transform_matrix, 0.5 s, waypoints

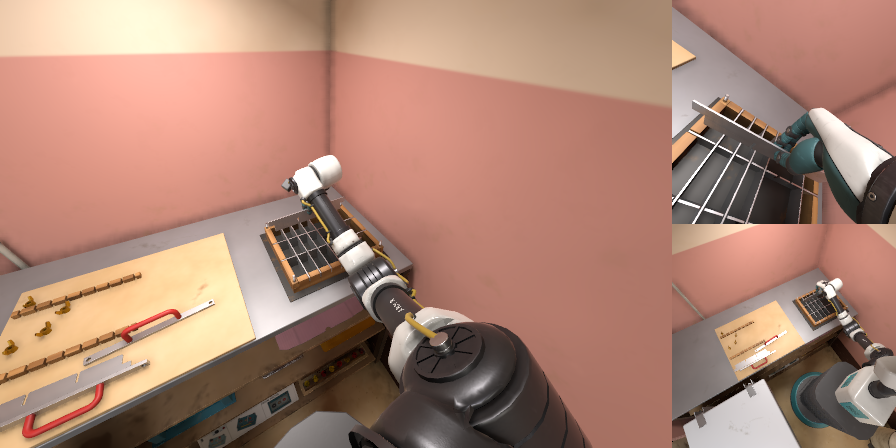R 593 -481 144, 3 -2 -100, 95 -31 4, 0, tips 15 39 124, 24 52 126, 6 53 125, -10 42 58, -22 41 52. Base. Head -45 38. Camera 67 -67 630, 53 -56 -64, -71 -70 2
matrix: 0.310 0.950 0.032 0.593 0.951 -0.309 -0.016 -0.481 -0.005 0.036 -0.999 0.144; gripper: 0.000; thumb: 0.015 0.039 0.124; index: 0.024 0.052 0.126; middle: 0.006 0.053 0.125; ring: -0.010 0.042 0.058; little: -0.022 0.041 0.052
base: 0.000 0.000 0.000
head: -0.794 0.665

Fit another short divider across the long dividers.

matrix: 0.793 0.609 0.021 0.587 0.610 -0.792 -0.043 -0.531 -0.010 0.046 -0.999 0.144; thumb: 0.016 0.047 0.122; index: 0.023 0.047 0.124; middle: 0.006 0.050 0.124; ring: -0.010 0.042 0.057; little: -0.021 0.041 0.053
